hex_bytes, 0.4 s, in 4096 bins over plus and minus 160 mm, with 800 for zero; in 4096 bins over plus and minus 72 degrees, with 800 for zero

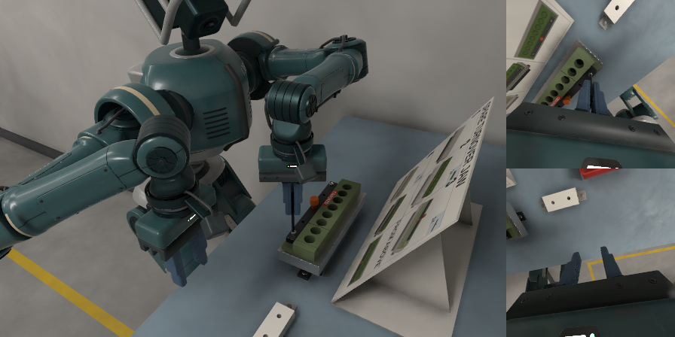R -122 426 390, -1 100 0, -54 0 -84, 38. L 44 443 537, 1 100 1, -100 0 8, 5. Base. Camera 586, -4 55 83, 100 6 0

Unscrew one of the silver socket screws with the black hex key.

800800800800800800A877F37F18588008007C8FFF800800800
